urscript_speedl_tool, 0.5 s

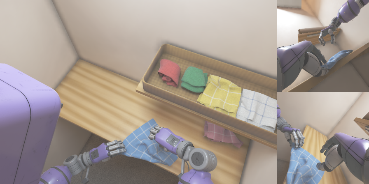R 33 823 233, -27 93 25, -69 -37 62, 33, tips 15 23 124, 21 71 125, 4 71 125, -13 71 122. L -122 937 225, 83 47 30, -44 88 -16, 14, tips 15 -32 125, 21 -61 126, 4 -61 125, -13 -61 122. Base. Camera 1748, -4 87 49, 100 5 0

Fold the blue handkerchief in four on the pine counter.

speedl(in_tool([0.000, 0.000, 0.000, 0.00, 0.00, 0.00]), a=5) # right
rq_move(167) # right
set_thumb([0.000, 0.000, 0.000]) # right
set_index([0.000, 0.000, 0.000]) # right
set_middle([0.000, 0.000, 0.000]) # right
set_ring([0.000, 0.000, 0.000]) # right
speedl(in_tool([0.001, 0.007, -0.002, -0.03, -0.02, -0.01]), a=5) # left
rq_move(255) # left
set_thumb([0.000, -0.017, 0.000]) # left
set_index([0.000, 0.017, 0.001]) # left
set_middle([0.000, 0.015, 0.000]) # left
set_ring([0.000, 0.014, 0.000]) # left
set_base([0.000, 0.000, 0.000])
